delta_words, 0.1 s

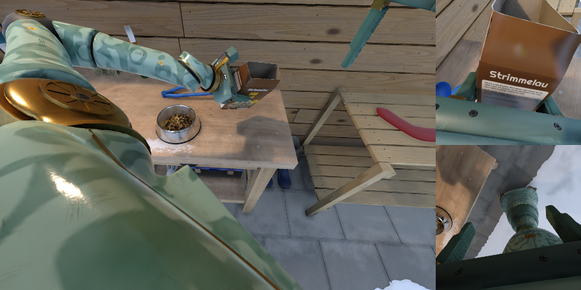R 241 135 214, 0 100 0, 67 0 -75, 110. L 84 347 475, 73 52 44, 21 44 -87, 65. Camera 1431, 0 81 58, 100 -1 0

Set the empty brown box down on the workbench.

R right 0 tipaway 0 L right 47 down 13 near 12 tipnear 5 ccw 2 tipright 8 close 3
